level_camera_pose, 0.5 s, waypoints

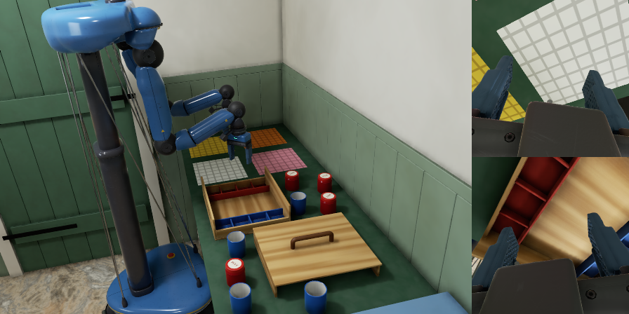R -38 764 1552, 0 100 0, 83 0 -56, 78. L -86 778 1864, 0 100 0, -41 0 -91, 79. Base. Camera 955, -3 44 90, 100 8 0
R491691638500600500583500444078 L479694716500600500459500409079 B500500500

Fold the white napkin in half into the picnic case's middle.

R481693656500600500595500470074 L470698720500600500430500429076
